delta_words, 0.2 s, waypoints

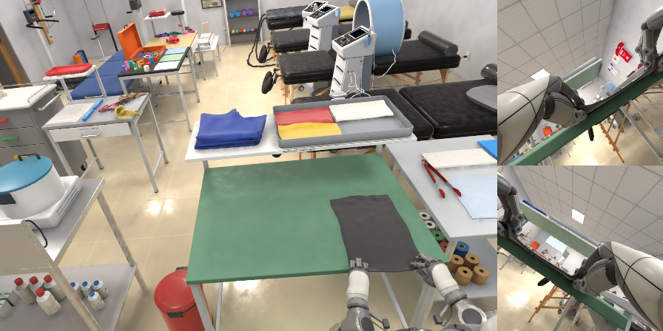R 506 1020 745, -21 53 82, -14 -85 51, 0, tips 17 44 135, 26 56 136, 6 60 132, -12 55 132. L 304 1022 741, 19 53 83, -12 85 -52, 0, tips 19 -51 133, 26 -65 135, 6 -64 133, -11 -59 131. Base. Camera 1028, -6 57 82, 99 10 0

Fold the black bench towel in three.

R right 1 tipaway 0t505537481i493476489m500498499r500495497 L up 1 away 1 tipaway 0t500497499i498505499m500498501r500499501 B500500500
